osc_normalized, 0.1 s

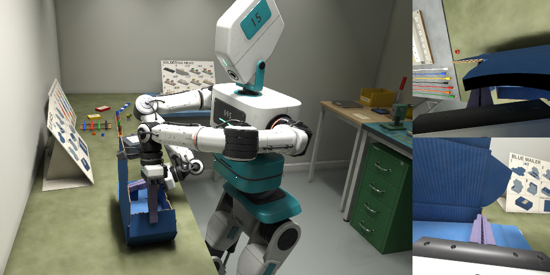R 459 -141 878, 89 -32 -32, -33 -94 2, 2. L 481 153 935, 6 27 -96, -18 -94 -28, 2. Base. Camera 819 1014 1564, -47 -80 -36, -87 48 6

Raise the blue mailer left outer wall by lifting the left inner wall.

[0.000, 0.000, 0.000, 0.000, 0.000, 0.000, 1.00, -0.015, -0.072, 0.026, 0.038, -0.010, 0.001, 1.00, 0.000, 0.000, 0.000]
